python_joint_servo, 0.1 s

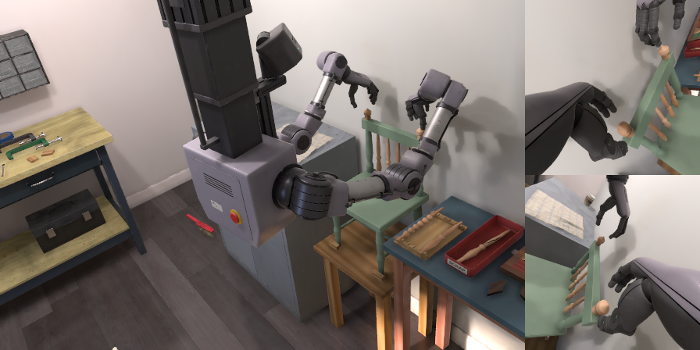R joints 65 10 69 -141 102 134, 659 -155 326, 15 0 -99, 56 83 8, 54, tips 15 13 124, 24 81 125, 5 82 125, -14 82 122, -35 82 110. L joints 68 -12 70 13 -100 -25, 701 103 325, 10 -1 -100, -76 64 -8, 54, tips 15 -13 124, 24 -81 125, 5 -81 125, -14 -82 121, -35 -82 110. Torso joints 479. Base. Camera -628 -912 1110, 51 67 -53, 72 -68 -16
right.servo_j([1.129, 0.168, 1.201, -2.466, 1.789, 2.331])
right.gripper.move(0.054)
right.move_thumb(0.015, 0.013, 0.124)
right.move_index(0.024, 0.081, 0.125)
right.move_middle(0.005, 0.082, 0.125)
right.move_ring(-0.014, 0.082, 0.122)
right.move_little(-0.035, 0.082, 0.110)
left.servo_j([1.182, -0.204, 1.228, 0.234, -1.749, -0.428])
left.gripper.move(0.054)
left.move_thumb(0.015, -0.013, 0.124)
left.move_index(0.024, -0.081, 0.125)
left.move_middle(0.005, -0.081, 0.125)
left.move_ring(-0.014, -0.082, 0.121)
left.move_little(-0.035, -0.082, 0.110)
torso.move(0.479)
base.move(0.000, 0.000, 0.000)

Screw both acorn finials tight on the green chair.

right.servo_j([0.975, 0.192, 1.544, -2.470, 1.737, 2.391])
right.gripper.move(0.059)
right.move_thumb(0.015, 0.010, 0.124)
right.move_index(0.024, 0.084, 0.125)
right.move_middle(0.005, 0.084, 0.125)
right.move_ring(-0.014, 0.084, 0.122)
right.move_little(-0.036, 0.084, 0.110)
left.servo_j([1.025, -0.221, 1.555, 0.224, -1.761, -0.485])
left.gripper.move(0.059)
left.move_thumb(0.015, -0.010, 0.124)
left.move_index(0.024, -0.084, 0.125)
left.move_middle(0.005, -0.084, 0.125)
left.move_ring(-0.014, -0.084, 0.121)
left.move_little(-0.036, -0.084, 0.110)
